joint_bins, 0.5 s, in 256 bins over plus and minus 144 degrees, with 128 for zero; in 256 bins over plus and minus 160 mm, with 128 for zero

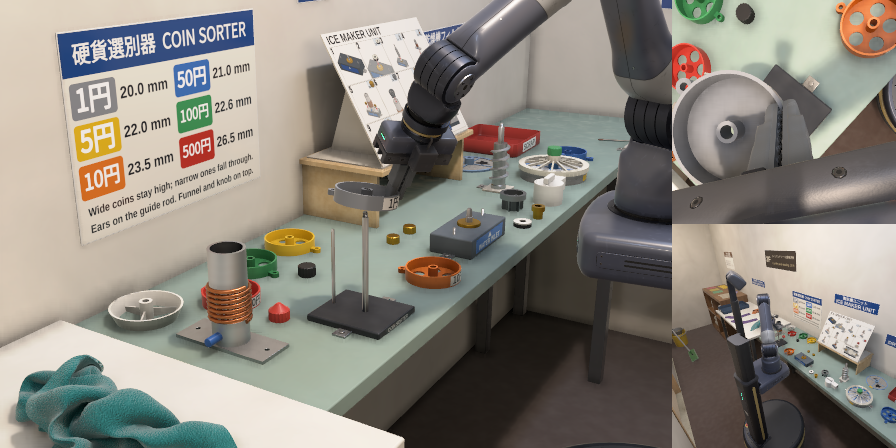R joints -55 37 84 -33 60 -63, 422 332 210, 42 -23 -88, -68 -73 -13, 2. Torso joints 518. Base. Camera -29 1482 586, 41 -85 -33, -90 -43 -1

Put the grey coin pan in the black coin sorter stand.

128 129 129 127 126 129 0 128 128 128 128
